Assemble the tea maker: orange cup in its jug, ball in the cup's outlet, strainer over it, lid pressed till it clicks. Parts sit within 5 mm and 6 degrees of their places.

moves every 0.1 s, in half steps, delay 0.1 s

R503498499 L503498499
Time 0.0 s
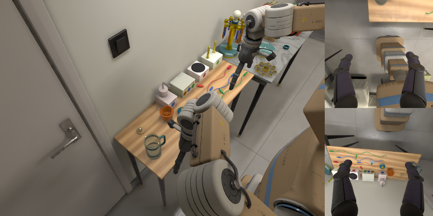C552 R570650412500600500439500421126t500426646i500574647e627585403 L517675341500600500561500579126t500575646i500426647e520596286

B502503501
B508511502
B515521505
B523531507
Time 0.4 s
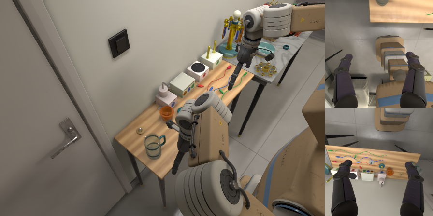C552 R565650411500600499439499421126t500426646i500574647e621585401 L512675339500600500561500579126t500575646i500426647e515596284

B529539509
B534546511
B537551512
B537552512
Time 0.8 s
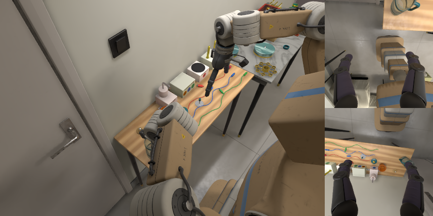C552 R539650402500600500442500419126t500426646i500574647e596585395 L488676329500600500558500581126t500575646i500426647e494597274

B537551512
B535548512
B532544511
B526536508
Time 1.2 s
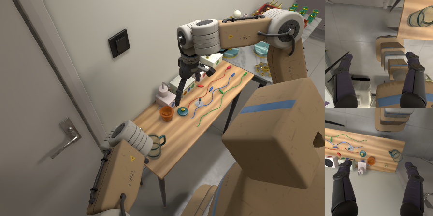C552 R512650392501600500444500417126t500426646i500574647e570585387 L464676318500600500556500583126t500575646i500426647e472596263

B520527506
B512517504
hold
hold
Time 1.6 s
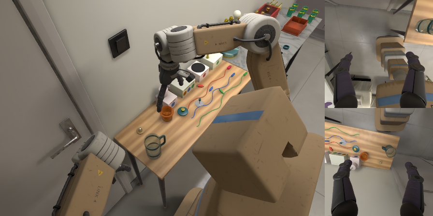C552 R501650388501600500445500416126t500426646i500574647e561585384 L455676313501600500554500584126t500575646i500426647e463596258

hold
hold
hold
hold
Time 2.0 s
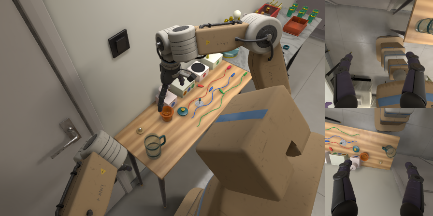C552 R502650388500600500445500416126t500426646i500574647e560585384 L455675313500600500555500584126t500575646i500426647e463596258

hold
hold
hold
hold
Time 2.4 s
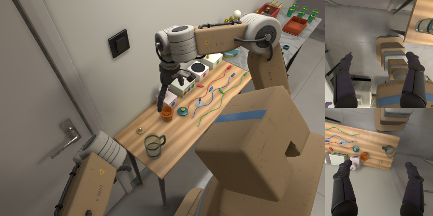C552 R502650388500600500445500416126t500426646i500574647e560585384 L455675313500600500555500584126t500575646i500426647e463596258

R502508505t500502500i500498500
R500522515t500512500i500488500
R498544530500504500500
R496564542500510500500t500510499i500490499
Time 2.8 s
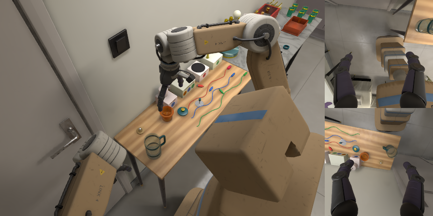C552 R502655391501600500445500417111t500436646i500563647e559587389 L455675313500600500555500584126t500575646i500426647e463596258

R494582552500516500500t500507499i500490499
R494588557501522503500t500506500i500489500
R493592558501530503500t500505500i500488500
R494590557502534501500t500506500i500495500
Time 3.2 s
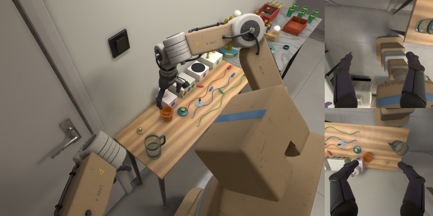C552 R500674403500600499432500427090t500444646i500551647e556596403 L455675313500600500555500584126t500575646i500426647e463596258

R494588557502534501500t500507500i500495500e478550543
R492588556501534503500t500508500i500495500e477558545
R494590557501534503500t500499500i500495500e477570547
R493588554502530501500t500510500i500479498
